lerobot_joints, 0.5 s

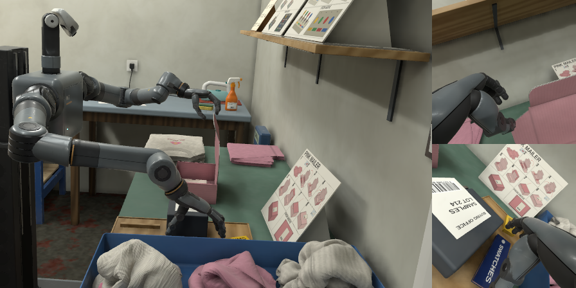R joints 25 80 -31 91 82 -46 -1, 613 -467 53, 1 -1 -100, 97 24 0, 96, tips 17 -26 116, 30 119 116, 6 120 117, -19 119 114. L joints 35 68 -30 127 28 -57 80, 629 166 272, 47 -35 -81, -88 -15 -45, 40, tips 17 -19 124, 26 -75 125, 6 -75 124, -15 -75 121. Torso joints 587. Base. Camera 636 -1641 626, 1 97 -26, 100 1 8
{"right_j1.pos": 25.4, "right_j2.pos": 79.9, "right_j3.pos": -31.2, "right_j4.pos": 91.2, "right_j5.pos": 82.2, "right_j6.pos": -46.2, "right_j7.pos": -0.7, "right_grip.pos": 100, "right_thumb_x.pos": 16.6, "right_thumb_y.pos": -26.0, "right_thumb_z.pos": 115.7, "right_index_x.pos": 30.5, "right_index_y.pos": 118.8, "right_index_z.pos": 116.0, "right_middle_x.pos": 5.6, "right_middle_y.pos": 119.8, "right_middle_z.pos": 117.1, "right_ring_x.pos": -19.2, "right_ring_y.pos": 119.1, "right_ring_z.pos": 113.6, "left_j1.pos": 35.4, "left_j2.pos": 68.0, "left_j3.pos": -30.3, "left_j4.pos": 126.7, "left_j5.pos": 28.3, "left_j6.pos": -56.7, "left_j7.pos": 80.4, "left_grip.pos": 41, "left_thumb_x.pos": 17.1, "left_thumb_y.pos": -18.6, "left_thumb_z.pos": 123.5, "left_index_x.pos": 26.1, "left_index_y.pos": -74.9, "left_index_z.pos": 124.6, "left_middle_x.pos": 5.6, "left_middle_y.pos": -74.7, "left_middle_z.pos": 124.2, "left_ring_x.pos": -15.1, "left_ring_y.pos": -75.4, "left_ring_z.pos": 121.2, "t1.pos": 586.6, "forward.pos": 0.0, "left.pos": 0.0, "turn_left.pos": 0.0}

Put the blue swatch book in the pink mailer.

{"right_j1.pos": 24.2, "right_j2.pos": 77.3, "right_j3.pos": -32.8, "right_j4.pos": 89.5, "right_j5.pos": 79.3, "right_j6.pos": -43.6, "right_j7.pos": -0.3, "right_grip.pos": 100, "right_thumb_x.pos": 16.7, "right_thumb_y.pos": -26.5, "right_thumb_z.pos": 115.4, "right_index_x.pos": 30.6, "right_index_y.pos": 118.8, "right_index_z.pos": 116.0, "right_middle_x.pos": 5.6, "right_middle_y.pos": 119.8, "right_middle_z.pos": 117.1, "right_ring_x.pos": -19.4, "right_ring_y.pos": 118.6, "right_ring_z.pos": 113.8, "left_j1.pos": 35.4, "left_j2.pos": 68.0, "left_j3.pos": -30.3, "left_j4.pos": 126.7, "left_j5.pos": 28.3, "left_j6.pos": -56.7, "left_j7.pos": 80.4, "left_grip.pos": 42, "left_thumb_x.pos": 17.2, "left_thumb_y.pos": -18.6, "left_thumb_z.pos": 123.5, "left_index_x.pos": 26.0, "left_index_y.pos": -75.4, "left_index_z.pos": 124.6, "left_middle_x.pos": 5.6, "left_middle_y.pos": -74.6, "left_middle_z.pos": 124.2, "left_ring_x.pos": -15.2, "left_ring_y.pos": -75.8, "left_ring_z.pos": 121.2, "t1.pos": 586.6, "forward.pos": 0.0, "left.pos": 0.0, "turn_left.pos": 0.0}
